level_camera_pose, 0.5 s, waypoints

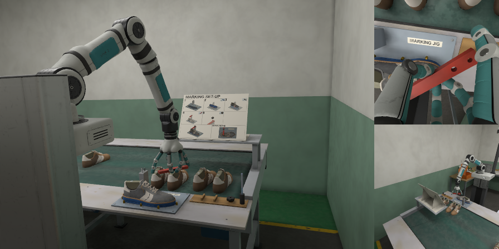R -85 430 1272, 1 100 0, 41 -1 -91, 22, tips 0 -20 146, 89 -29 145, 11 15 145, -11 15 145, -89 -29 145. Base. Camera 578, -1 17 99, 100 5 0
R479607568501600500541499409022t500500500i500500500m500500500r500500500l500500500 B500500500

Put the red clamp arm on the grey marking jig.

R443604576501600500589499455008t500513493m498489495r501490496
